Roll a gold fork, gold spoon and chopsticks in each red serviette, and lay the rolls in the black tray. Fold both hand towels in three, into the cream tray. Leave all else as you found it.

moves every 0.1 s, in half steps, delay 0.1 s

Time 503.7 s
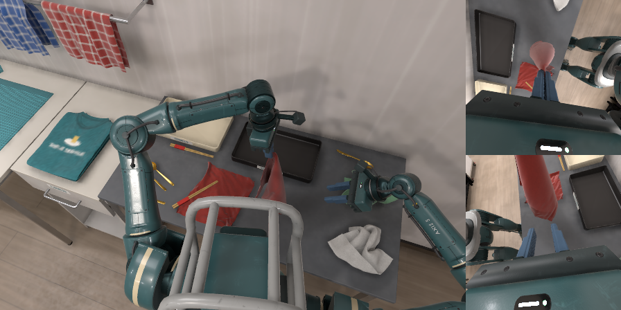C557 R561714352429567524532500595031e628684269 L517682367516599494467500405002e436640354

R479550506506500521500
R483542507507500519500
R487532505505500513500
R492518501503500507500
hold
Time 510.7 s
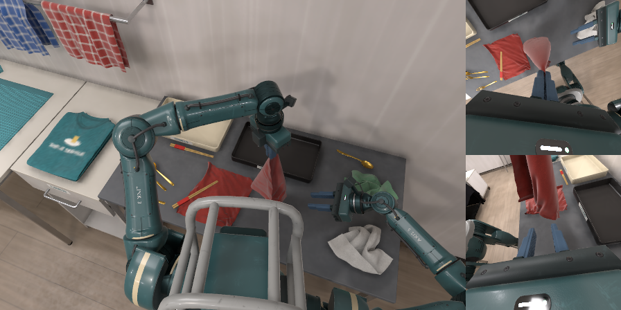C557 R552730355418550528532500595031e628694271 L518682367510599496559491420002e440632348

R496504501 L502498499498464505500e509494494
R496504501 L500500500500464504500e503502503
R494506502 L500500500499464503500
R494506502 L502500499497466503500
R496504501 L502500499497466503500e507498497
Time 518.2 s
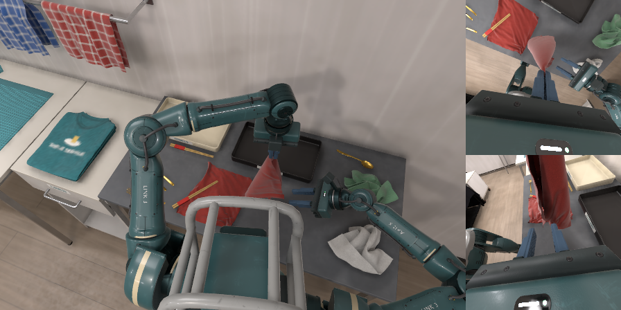C557 R536727357418550528532500595031e626693280 L520682366500600500599500484002e447633348

R472512507
R472512507e491498525
R474512506e492494523
R476510505500500500497
R478510504
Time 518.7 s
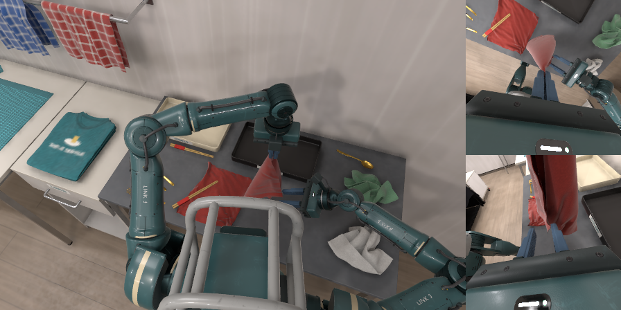C557 R529731358418550528532500595031e623693286 L520682366500600500599500484002e447633348

R484508504
R492504501
hold
hold
R500500500
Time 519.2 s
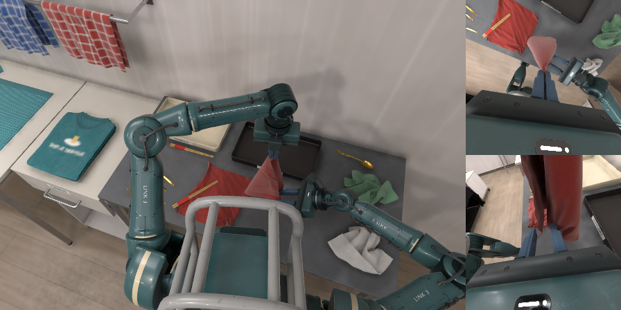C557 R526732359418550528532500595028e622693289 L520682366500600500599500484002e447633348

hold
hold
R500500500500500500472
hold
hold
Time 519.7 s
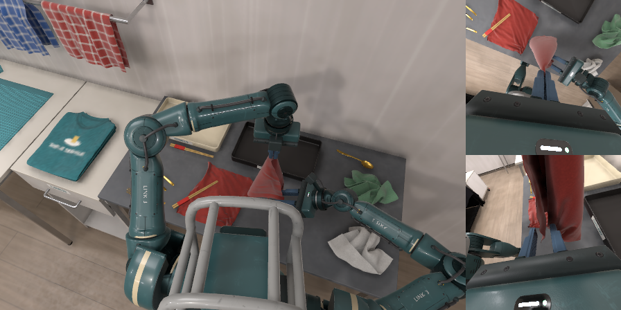C557 R526732359418550528532500595017e622693289 L520682366500600500599500484002e447633348

hold
hold
hold
hold
hold
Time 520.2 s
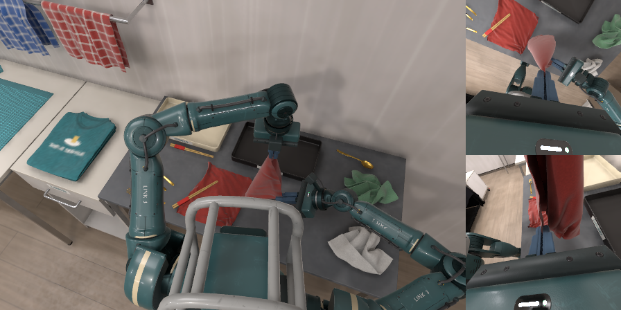C557 R526732359418550528532500595002e622693289 L520682366500600500599500484002e447633348

hold
hold
hold
hold
hold
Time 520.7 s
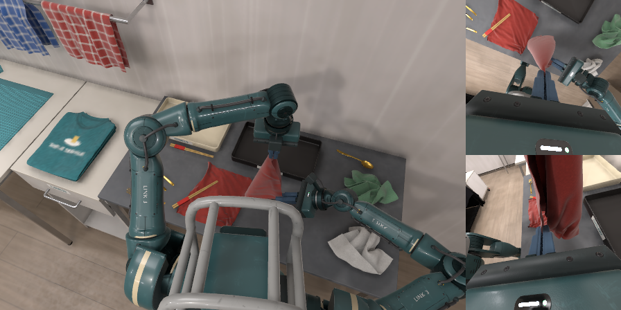C557 R526732359418550528532500595002e622693289 L520682366500600500599500484002e447633348

hold
hold
hold
hold
hold
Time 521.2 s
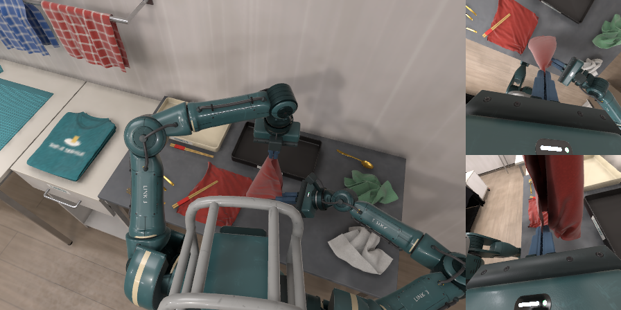C557 R526732359418550528532500595002e622693289 L520682366500600500599500484002e447633348

hold
hold
hold
hold
hold
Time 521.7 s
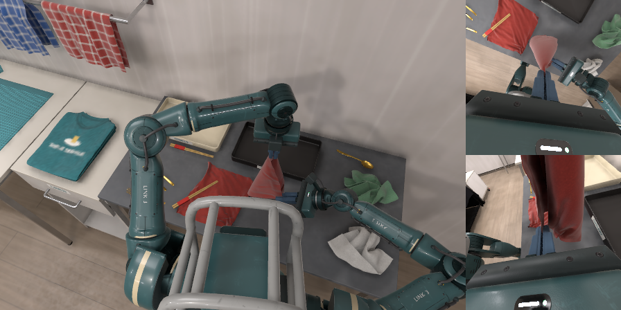C557 R526732359418550528532500595002e622693289 L520682366500600500599500484002e447633348

hold
hold
hold
hold
hold
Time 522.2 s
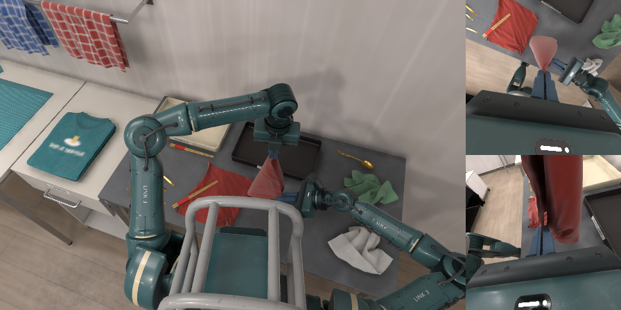C557 R526732359418550528532500595002e622693289 L520682366500600500599500484002e447633348

hold
hold
hold
hold
hold
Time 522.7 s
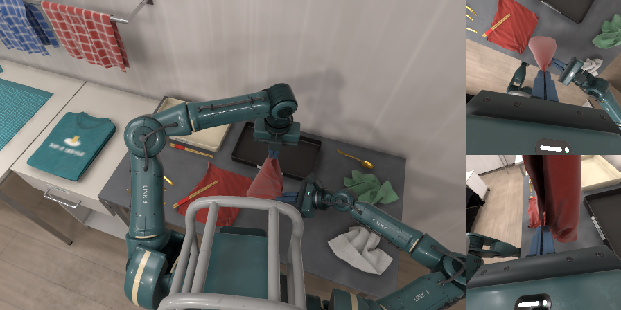C557 R526732359418550528532500595002e622693289 L520682366500600500599500484002e447633348

hold
hold
hold
hold
hold
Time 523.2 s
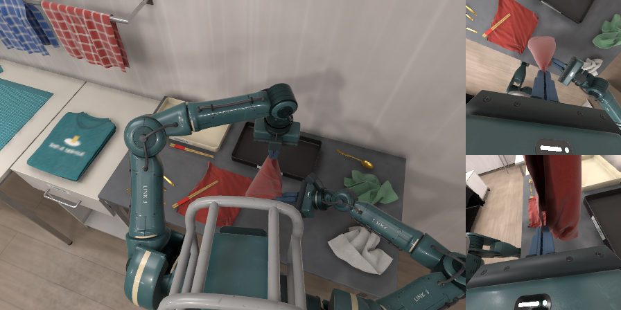C557 R526732359418550528532500595002e622693289 L520682366500600500599500484002e447633348

hold
hold
hold
hold
hold
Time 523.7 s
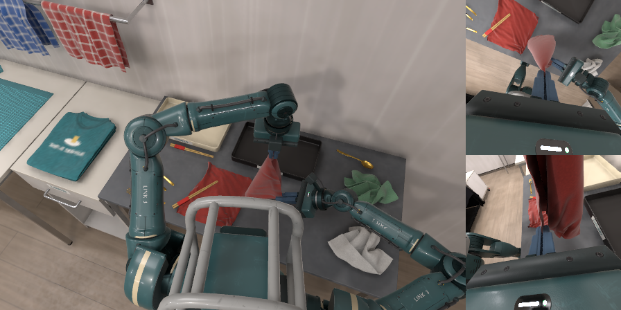C557 R526732359418550528532500595002e622693289 L520682366500600500599500484002e447633348

hold
hold
hold
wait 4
R520496490490506497500 L514508503499504496500
R541492478481512495500 L528516506498506494500
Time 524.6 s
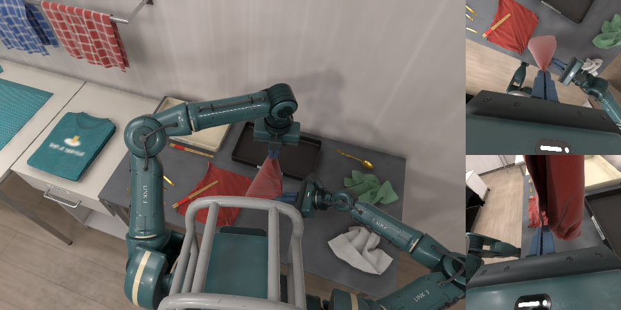C557 R526732359418550528533501594002e623692288 L520682366500600500599500484002e447633349

R557490469477512492500 L538522509497506493500
R561488465477512490500 L540522510496506491500
R561488463477512490500 L543524511498506490500
R560486466476514488500 L544526513498506490500e527516509
R552486469476516488500 L543524511498506490500
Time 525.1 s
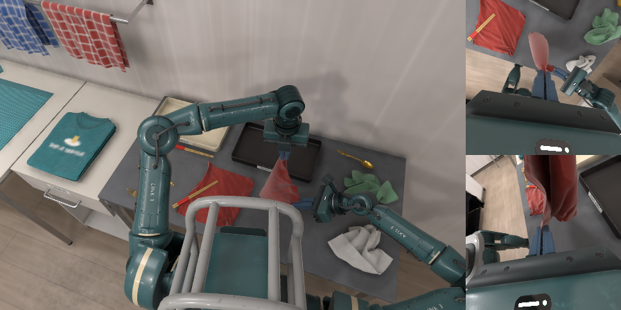C557 R541729351426562526544515589002e627686277 L529688369507600497598493479002e452637352

R540486471476516488500 L540522510498506490500
R529488476479516489500 L539520511498506490500
R520488479480518488500 L534518510497504493500
R516486481480520488500 L533516508497504493500
R513486480483520489500e499476487 L533516508499504492500
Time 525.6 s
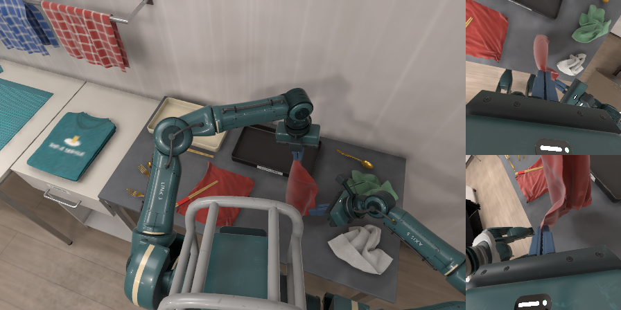C557 R551726344437574523559527576002e628680269 L540694372515599494595484474002e459642355

R513486480485522489500e499474486 L532516511499504492500
R512484480487524488500 L532516511499504492500
R510484481487524488500 L532516509500504494500
R508484482489526487500 L530514510500502494500
R508484482489526487500 L529514508500502494500
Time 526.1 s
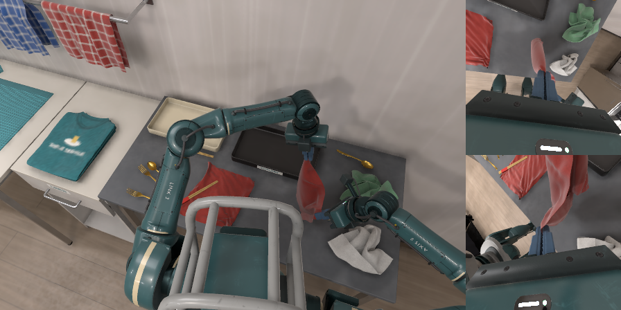C557 R555722338451584524577529557002e628675266 L549698374521597492593478471002e465648357

R506486483491526488500 L529512508499504492500
R505486485491526488500 L529514508497504493500e519512499
R505486485491526488500 L527514509498502494500e521512498
R505486485491526488500 L526512507500500494500
R506486487491526488500 L527512504499502492500
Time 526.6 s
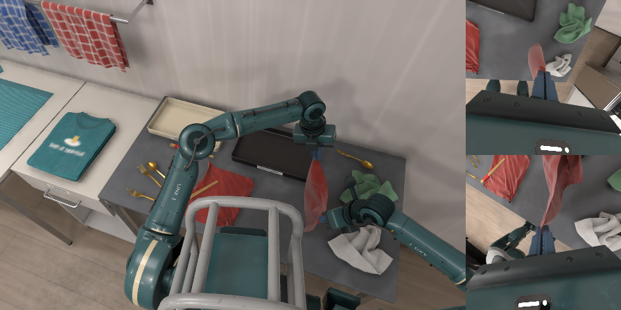C557 R556718334468591526591523534002e627669265 L557702377526596490591472469002e471652357

R505486490491524488500 L527510504499502492500
R503486490489524489500 L527512502497500493500
R503488490489526489500 L527510502497500493500
R503488492491526488500 L526510501497500493500
R503488492490526487500 L528512500499500492500
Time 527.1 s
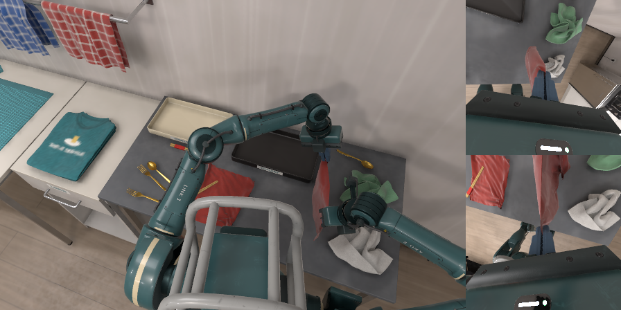C557 R558714330485596524599513506002e623661270 L565705378534593488588464469002e476658357

R503486492490526485500e478456521 L528512500499500492500
R504488494490526485500 L528510500496500491500
R504488494492526486500 L527508498496500491500
R502490495494524485500 L525510499499500492500
R502490495495522487500 L523508499500500494500
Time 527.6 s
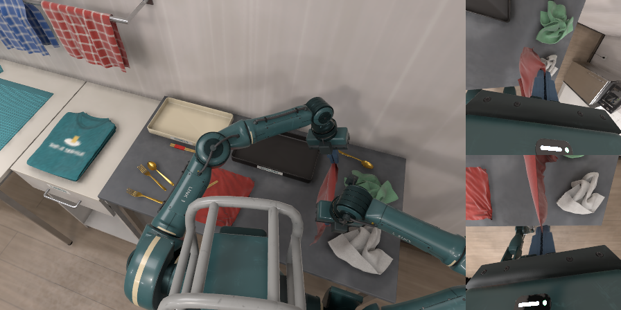C557 R559710329502598517599501484002e618653275 L572708377540591485585457470002e480662357

R500492496496522491500 L519506499498500494500
R500494496499518492500 L515506500498498494500
R501496497500510494500
hold
L501500502502500499500
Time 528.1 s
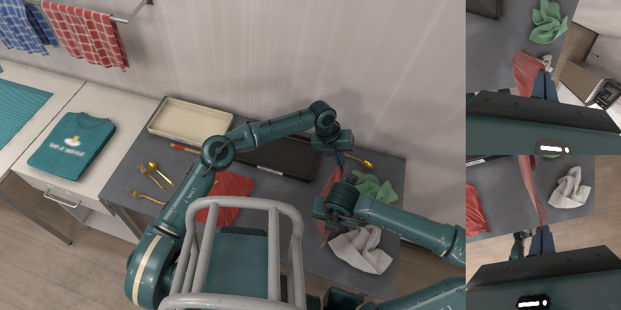C557 R559708328514598514594491467002e614647278 L576710377544588484584453471002e482665357

hold
hold
hold
hold
hold
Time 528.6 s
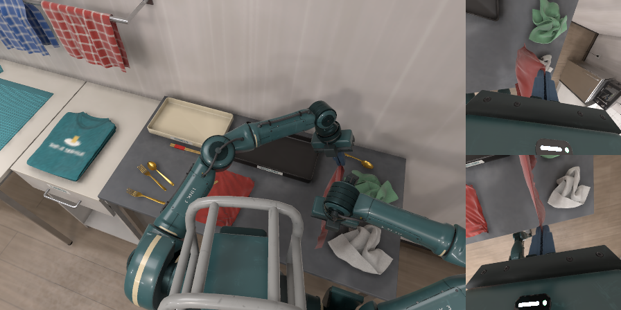C557 R559708328514598514594491467002e614647279 L576710376544588484583453471002e482665357

hold
hold
hold
hold
hold
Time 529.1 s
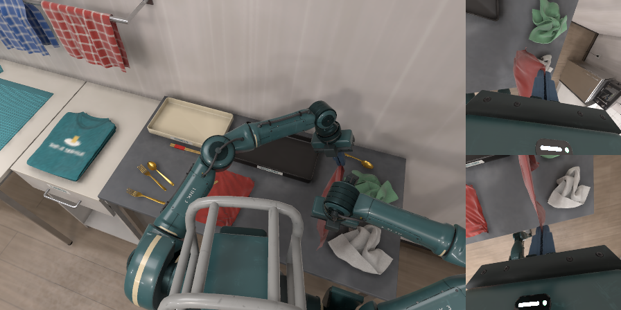C557 R559708328514598514594491467002e614647279 L576710376544588484583453471002e482665357

hold
hold
hold
hold
hold
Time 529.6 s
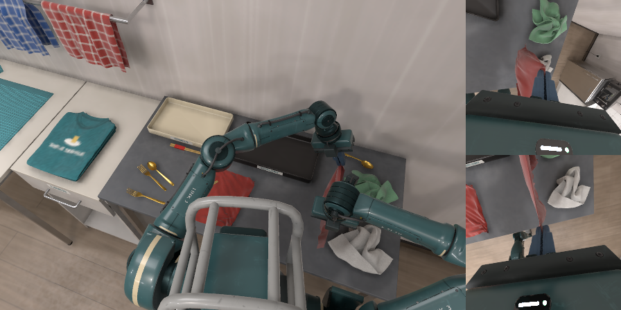C557 R559708328514598514594491467002e614647279 L576710376544588484583453471002e482665357

hold
hold
hold
hold
hold
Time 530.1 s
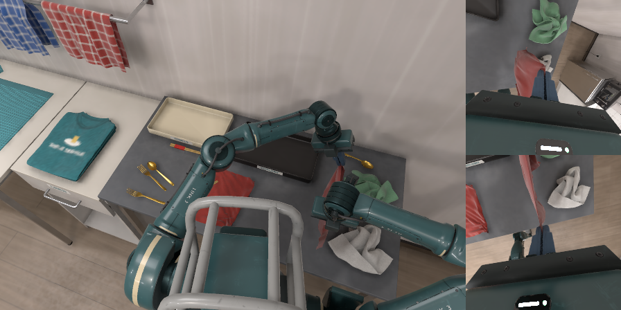C557 R559708328514598514594491467002e614647279 L576710376544588484583453471002e482665357

hold
hold
hold
hold
hold
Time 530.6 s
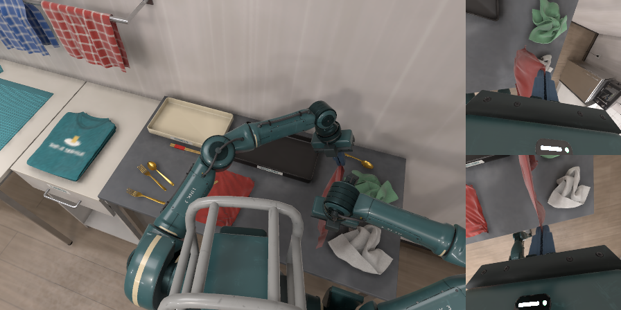C557 R559708328514598514594491467002e614647279 L576710376544588484583453471002e482665357

hold
hold
hold
R499502496 L500500504494486502500
L500500504487472505500e502492495
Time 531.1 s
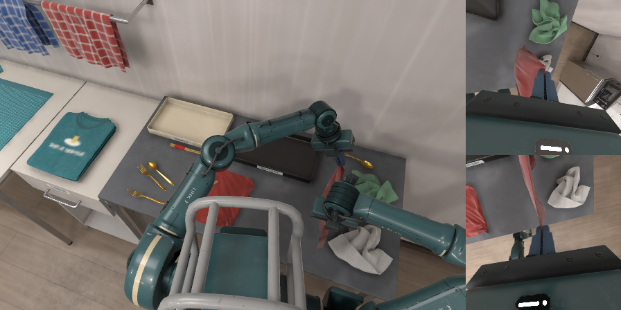C557 R559709328515598514594491467002e614647279 L576710376544588484585453475002e482665357

L500500504485468506500
L500500504485466506500
R497502499 L500502504485464506500
L500502504483464507500
R499504496 L500502504483466507500
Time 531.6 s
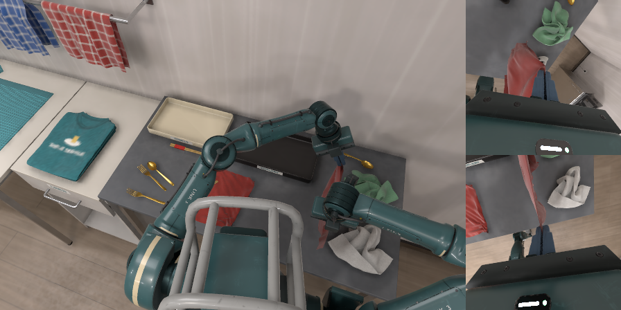C557 R559709328514598514594491467002e614647279 L576710377544589484590457509002e483663356

L499502503483464507500
L499502503483464507500
R499502496 L500502504485464506500
L500502504484464508500
R499504498 L500502504484464508500
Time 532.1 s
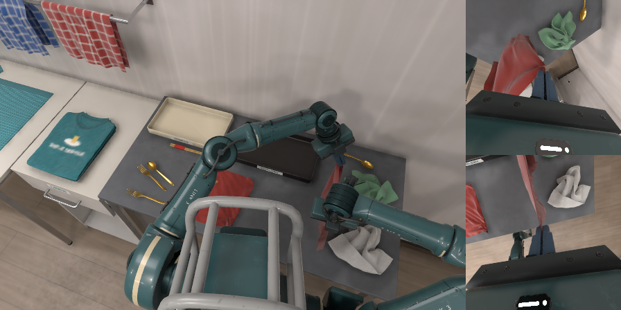C557 R559709327514598514594491467002e614647279 L576711377543589485585466541002e483663356

L499502503485464506500
R497502499 L499502503485466506500
R497502499 L499502503483466507500e503510503
L501502502483466507500
R500502500 L500502500485466506500
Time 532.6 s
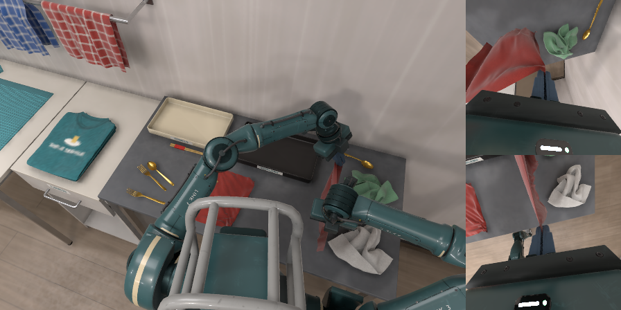C557 R559710327514598514594491467002e614647279 L576711377542589485568479570002e484664355

R500502500 L502502499485468506500
R499502498 L500502500485470506500
R500502500 L500502500485470506500
R500502500 L500502500487472505500
L500502500487472505500
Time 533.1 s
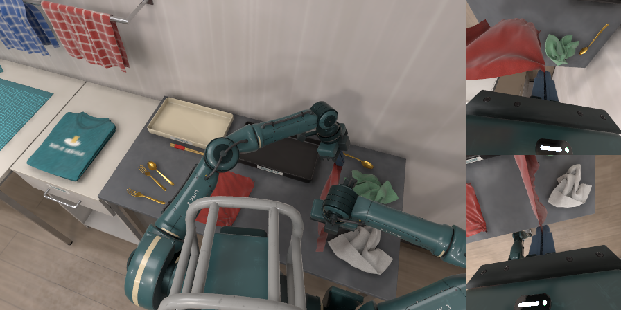C557 R559711327514598514594491467002e614647279 L576712378542590485545494589002e484664355

L500502500487472505500e501506504
R500502500 L500500500489474504500
L501500502489476504500
L500500500489478504500
L502502499494486502500
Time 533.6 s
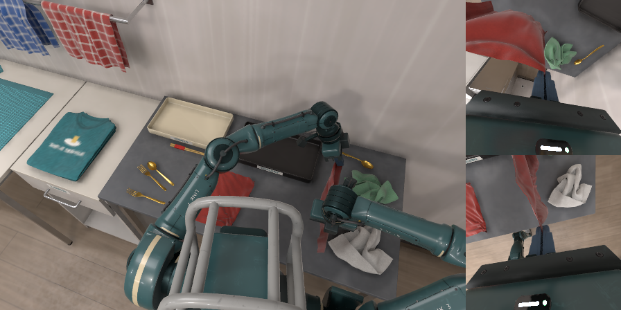C557 R559711327514598514594491467002e614647279 L576712378541590485520507598002e485665355

L500500500
hold
hold
hold
hold
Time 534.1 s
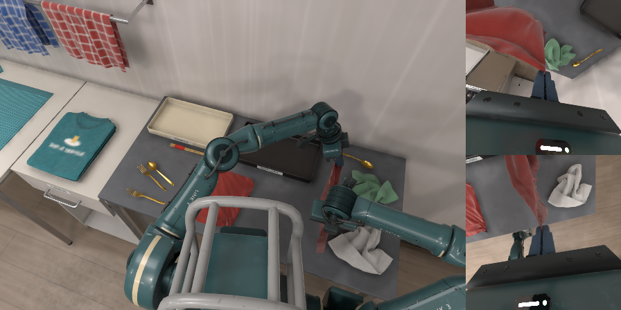C557 R559711327514598514594491467002e614647279 L576712378542590486518507598002e484664355

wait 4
R501508497 L504508505
R503516497 L506516510
R503522497 L506522510
R499522498 L504524511
R496524500 L499524509
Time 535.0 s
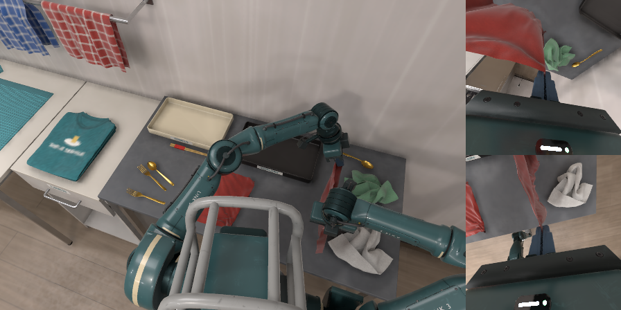C557 R559714326514598514594491467002e615649279 L577715379541590486518508598002e486667355

R490526502499500498500 L491526506
R483528507499500496500e479490534 L483528507
R476532510498502494500 L476530510
R472532511498502494500 L472532511498500501500
R473532508499500496500 L472534511
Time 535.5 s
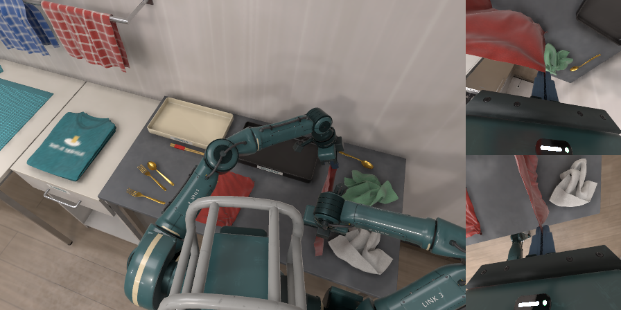C557 R555722328517598512593488466002e609647290 L574723382542590486518507598002e481670359

R474532510499500496500 L471534509501500502500
R472534511 L471534509
R470534512499500498500 L470534512501500502500e475504512
R469536510499500498500 L470536512500500504500e480504508
R469536510500500496500 L468536512
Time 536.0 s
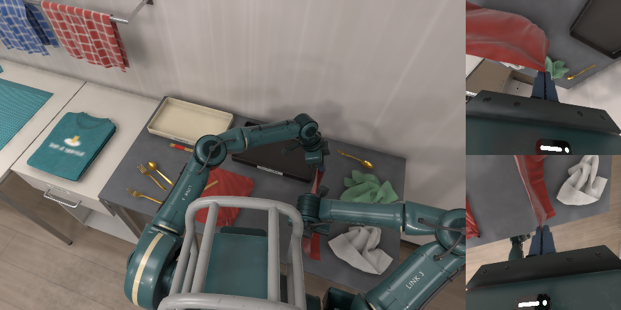C557 R547732331520597511593484467002e600649303 L566733384540591486518507598002e474672363

R468536511 L468538511501500504500
R464538512499500498500 L465538514502498506500
R465538514499500498500e453512544 L464538512502498506500
R466538513499500498500 L465538514502500506500
R465538514499500498500 L465538514502500506500
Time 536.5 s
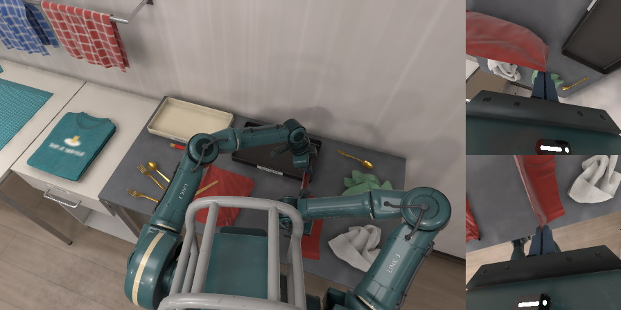C557 R538742334523597510592482467002e588652315 L556743387536592487517507598002e468675366

R466536513 L466536513502500506500
R466536511499500498500 L466536511
R468534511499500498500 L466534511501500504500
R468534512499500498500 L466534511e485504506
R468534512499500498500 L468534512501500502500e485508506
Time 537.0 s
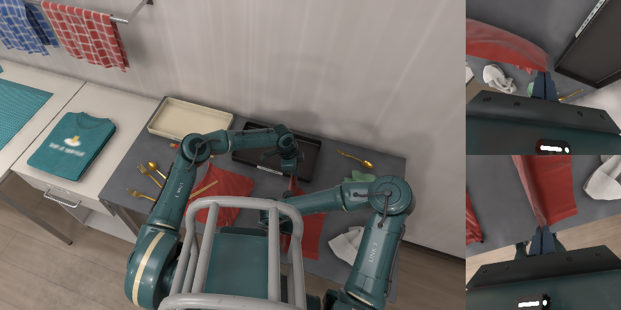C557 R528752337525596509592480467002e577659324 L547753391533594489517506598002e463678368

R468532511 L468532512501500502500
R466532511499500498500 L466534511
R466534513497500499500 L466534511501500502500
R466534513497502499500 L465536514
R465534514497502499500 L465536514
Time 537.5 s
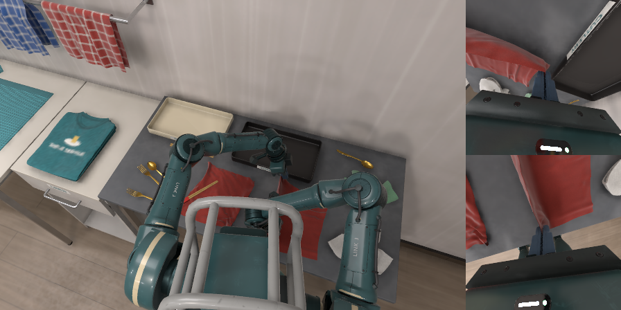C557 R520760340526596508592478467002e568666329 L539761393531594489517506598002e458681370

R464534512497500499500 L465534514501500502500
R466532511496500500500 L466532511
R468532512496500500500 L468532511
R468532512496500500500e476542510 L468532512501498502500
R469530510e486548508 L470530512
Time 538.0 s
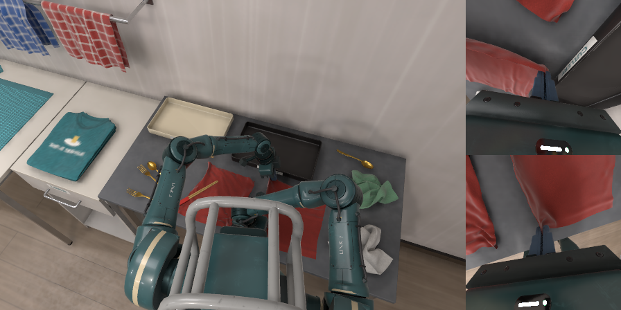C557 R510770343527596504591475467002e557678333 L528772397530595490517505598002e451686371

R473528508498500501500e491552506 L472526511
R476524510496500500500e491552504 L474524510
R478522509e486538503 L476522510
R480518508e483532500 L481520507
R483514505498500501500e489530500 L484516504501500502500
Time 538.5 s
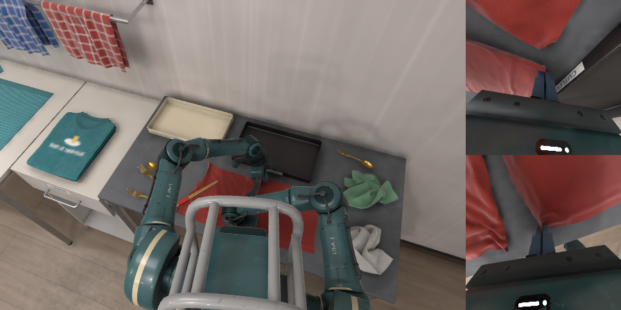C557 R503777346527596500591474468002e553690334 L521778400530595490516505598002e448690371

R491508504 L491508504
hold
hold
hold
R500500500500500500515 L500500500500500500514
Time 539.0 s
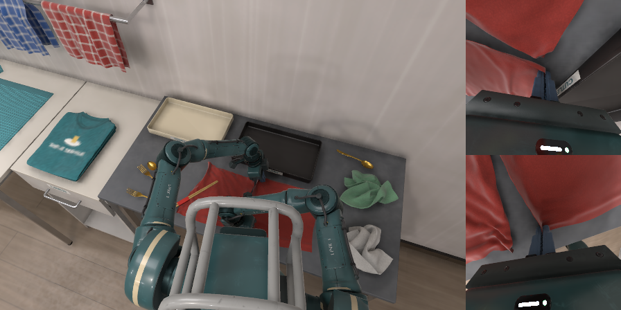C557 R501779346527596500591475468002e552692334 L519780400529595490516505599002e447691371

R500500500500500500507 L500500500500500500507
hold
hold
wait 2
R500500500500500500506 L500500500500500500507
hold
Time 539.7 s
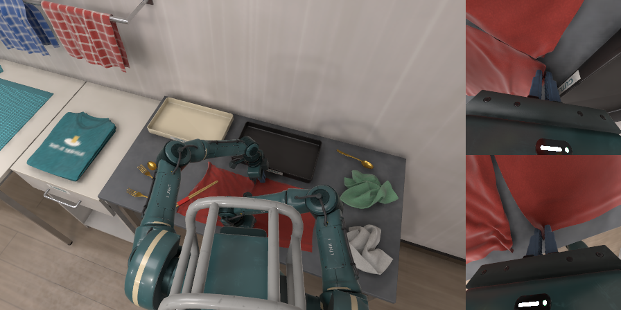C557 R501779346527596500591475468007e553692334 L519780400529595490516505599008e447691371

hold
hold
R496498500500500500503 L499498503
R488496498e489510500 L495496509
R482494498e491512499 L490492513500500500504
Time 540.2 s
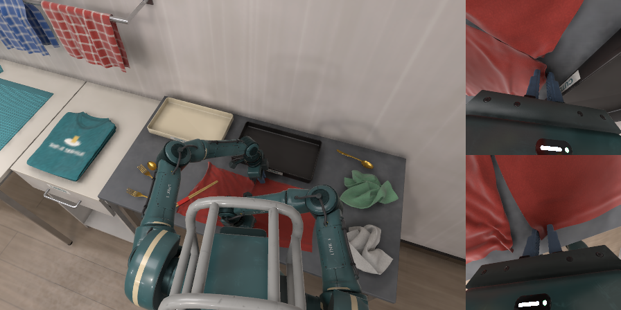C557 R501779346527596500591475468016e552692334 L519780400529595490517505598014e447691371

R480492499 L486490514
R486488501500500500503 L485488510500502500500
R496484501 L485486506501504502500
R506482500499496503500 L483486500503508503500
R514480497498494507500 L481484497506514504500
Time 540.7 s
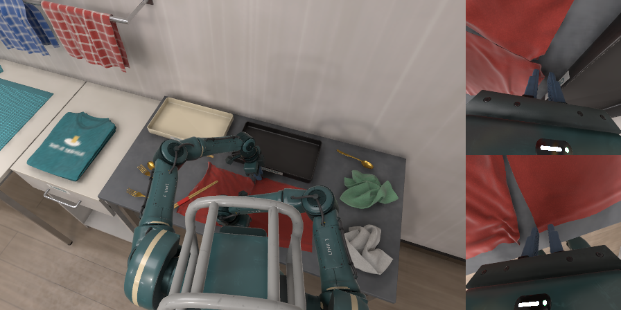C557 R497776346527596500591474468019e550692334 L516777403528595490518505598018e445689372

R516478496499492509500 L480480493509520505503e489472500
R521474498497490510500 L477480490510524509500e493464498
R525472497497488510503 L476478488511526511500
R526472496498486512500 L477478485509530512500
R526472496496486512500 L476478484509532512500e487484499
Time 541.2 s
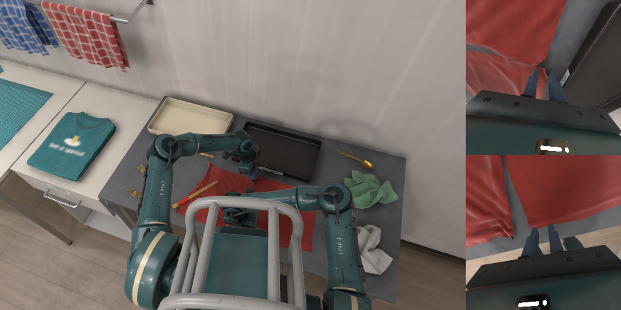C557 R502769345519598500595481476022e561688334 L510772401520598493536499593021e442682371

R529472497496486512500 L476478484509532512500e484484498
R529474497498484512500 L479478485509534512503e492476497
R526474496498484512500 L479480485509534512500e492478497
R525476497498486512503 L482482486507532512500e492484497
R523478498499486509500 L482484488504530511500
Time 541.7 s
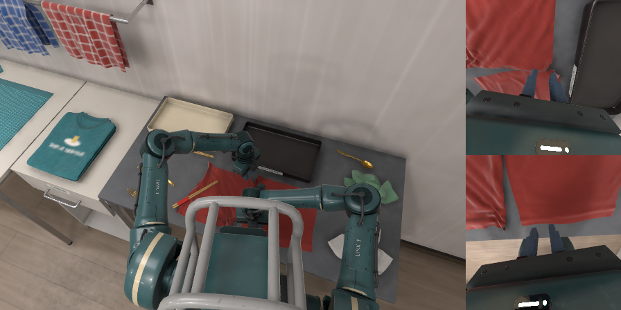C557 R510762345508600500599492491022e576683330 L504766397508600497564497577024e438676370

R519482499499488509500 L485484489504528509500
R516484498498490507500 L487488490503526507500
R512490497500492504500 L491492495502518506500
R504496499 L497496497
hold
